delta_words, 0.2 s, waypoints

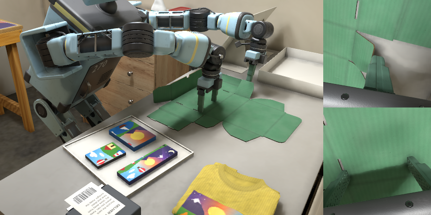R 198 576 1057, 1 100 -1, 59 0 81, 99. L 395 529 1206, -13 98 -15, 62 20 76, 0. Base. Camera 591, 1 49 87, 100 -3 0

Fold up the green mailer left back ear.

R left 1 down 16 away 1 tipaway 1 ccw 1 open 1 L left 1 down 5 near 4 tipaway 0 open 1 B500500500
